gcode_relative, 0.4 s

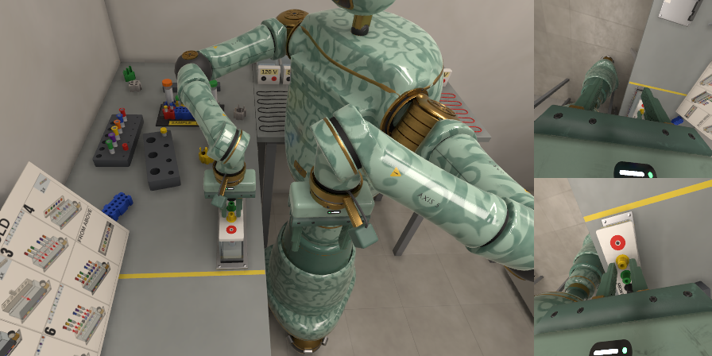R 398 71 137, 0 1 -100, 89 -45 -1, 23. L 362 332 328, -1 0 -100, 90 -43 -1, 68. Base. Camera 619 559 805, -38 -59 -72, -87 50 5

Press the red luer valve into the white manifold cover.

T1 G91 G1 X16.9 Y-51.5 Z28.1
